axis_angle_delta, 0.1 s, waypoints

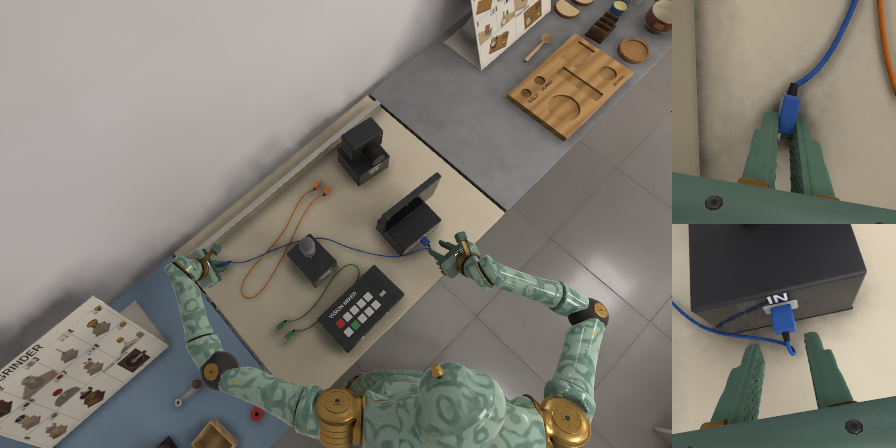R 551 -41 928, 52 43 -74, 65 -76 2, 33. L 496 643 858, 29 -18 -94, -83 -53 -16, 11. Base. Camera 198 209 2129, 33 5 -94, 3 -100 -4

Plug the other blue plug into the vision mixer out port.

right position: -0.2 2.6 2.0; rotation: 0.89 0.45 0.09 5.3; gripper: 3.8
left position: 0.1 -0.2 3.3; rotation: 0.63 -0.73 -0.24 1.0; gripper: 0.0
base: 0.0 0.0 0.1
